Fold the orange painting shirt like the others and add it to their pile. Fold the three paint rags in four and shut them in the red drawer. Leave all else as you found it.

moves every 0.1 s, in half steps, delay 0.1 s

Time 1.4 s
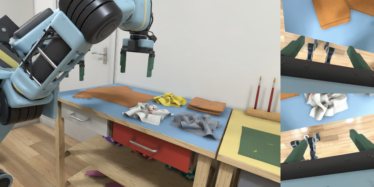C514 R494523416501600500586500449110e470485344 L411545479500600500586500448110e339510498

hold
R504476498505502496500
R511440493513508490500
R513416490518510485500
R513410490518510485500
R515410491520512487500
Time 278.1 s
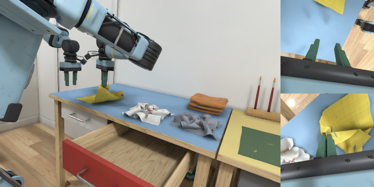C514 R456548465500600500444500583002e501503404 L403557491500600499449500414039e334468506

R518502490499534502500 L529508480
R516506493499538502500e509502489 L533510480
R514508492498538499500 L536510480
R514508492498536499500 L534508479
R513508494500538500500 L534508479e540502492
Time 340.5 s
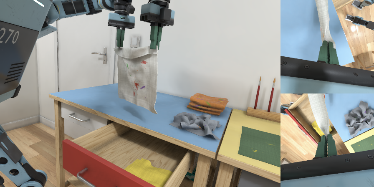C514 R509498401500600500580500560004e483457330 L474498449499600500404500471002e425444509

hold
hold
hold
hold
hold
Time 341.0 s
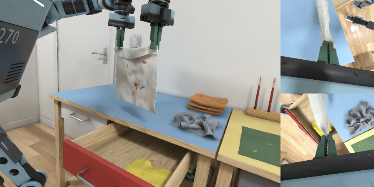C514 R509498401500600500580500560004e483457330 L474498449499600500404500471002e425444509

hold
hold
hold
B500500501
B500500508
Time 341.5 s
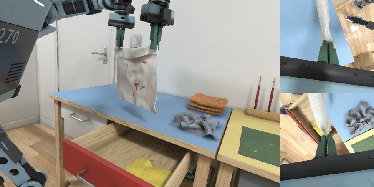C514 R509498401500600500580500560004e483457330 L473498449499600500404500471002e425444509

B500500518
B500500529
B500500540
B500500550
B500500558
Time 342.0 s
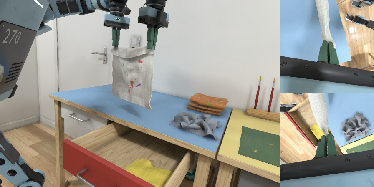C514 R507498414500600500574500568004e487457339 L466498458499600500408500461002e414444512

B500500565
B500500571
B500500574
B500500577
B500500578
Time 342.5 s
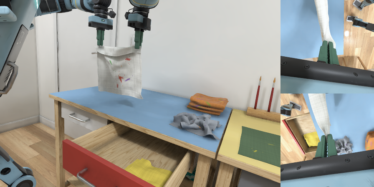C514 R493498446500600500554500584004e494457368 L442498478500600500421500439002e379444517

B500500577
B500500574
B500500570
B500500564
B500500557
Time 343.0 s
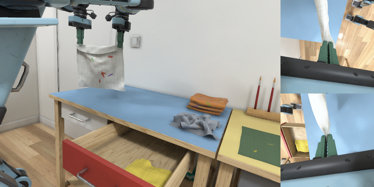C514 R470498476500600500528500596004e492457401 L412498492500600500441500419002e340444511

B500500548
B500500538
B500500528
B500500518
hold
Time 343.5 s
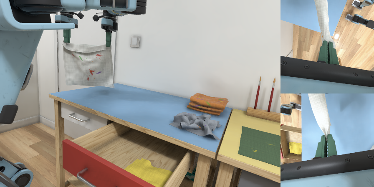C514 R454498489500600500513500599004e487457420 L395498496500600500454500411002e318444503

hold
B500500500
R501500498
R500502477500512500500 L505500503500508500500
R501506449500528500500 L513500506500518500500
